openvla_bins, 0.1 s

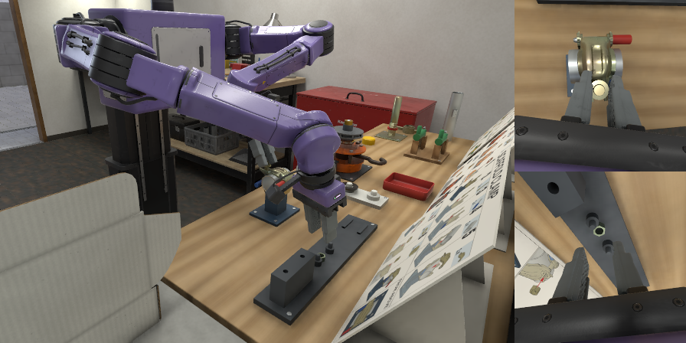R 130 118 687, 18 84 52, -58 -33 74, 32. L 25 -28 882, 34 94 -8, -77 23 -60, 22. Base. Camera 460, 4 -92 -39

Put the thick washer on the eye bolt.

128 128 128 128 128 128 86 128 128 128 128 128 128 0 128 128 128
